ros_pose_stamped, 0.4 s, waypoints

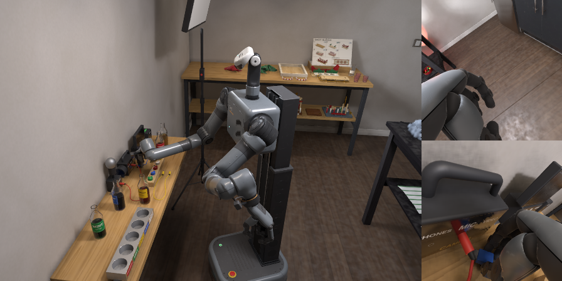R 592 -359 23, 6 -4 -100, 16 -99 5, 12, tips 16 33 123, 25 62 125, 6 59 124, -13 42 57. L 259 581 250, 26 3 -96, 85 -49 21, 10, tips 17 -28 108, 26 -65 109, 6 -44 75, -13 -41 67. Base. Camera 630 1294 1084, -24 -84 -49, -96 28 1
right_pose: {position: {x: 0.5922, y: -0.3590, z: 0.0231}, orientation: {x: 0.996, y: 0.083, z: 0.026, w: 0.024}}
right_gripper: {position: 0.0118}
right_thumb: {thumb_x: 0.0162, thumb_y: 0.0325, thumb_z: 0.1231}
right_index: {index_x: 0.0249, index_y: 0.0623, index_z: 0.1247}
right_middle: {middle_x: 0.0056, middle_y: 0.0593, middle_z: 0.1236}
right_ring: {ring_x: -0.0135, ring_y: 0.0423, ring_z: 0.0571}
left_pose: {position: {x: 0.2586, y: 0.5809, z: 0.2501}, orientation: {x: 0.853, y: 0.504, z: 0.123, w: 0.053}}
left_gripper: {position: 0.0096}
left_thumb: {thumb_x: 0.0170, thumb_y: -0.0282, thumb_z: 0.1078}
left_index: {index_x: 0.0256, index_y: -0.0646, index_z: 0.1089}
left_middle: {middle_x: 0.0056, middle_y: -0.0440, middle_z: 0.0746}
left_ring: {ring_x: -0.0131, ring_y: -0.0405, ring_z: 0.0666}
base: {forward: 0.0000, left: 0.0000, turn_left: 0.000}

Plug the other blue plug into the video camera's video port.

right_pose: {position: {x: 0.5901, y: -0.3606, z: 0.0354}, orientation: {x: 0.996, y: -0.061, z: 0.051, w: 0.030}}
right_gripper: {position: 0.0000}
right_thumb: {thumb_x: 0.0189, thumb_y: 0.0527, thumb_z: 0.1157}
right_index: {index_x: 0.0239, index_y: 0.0504, index_z: 0.1207}
right_middle: {middle_x: 0.0056, middle_y: 0.0515, middle_z: 0.1199}
right_ring: {ring_x: -0.0133, ring_y: 0.0415, ring_z: 0.0576}
left_pose: {position: {x: 0.2582, y: 0.5814, z: 0.2499}, orientation: {x: 0.853, y: 0.504, z: 0.123, w: 0.053}}
left_gripper: {position: 0.0099}
left_thumb: {thumb_x: 0.0169, thumb_y: -0.0281, thumb_z: 0.1078}
left_index: {index_x: 0.0255, index_y: -0.0650, index_z: 0.1085}
left_middle: {middle_x: 0.0056, middle_y: -0.0440, middle_z: 0.0742}
left_ring: {ring_x: -0.0133, ring_y: -0.0409, ring_z: 0.0665}
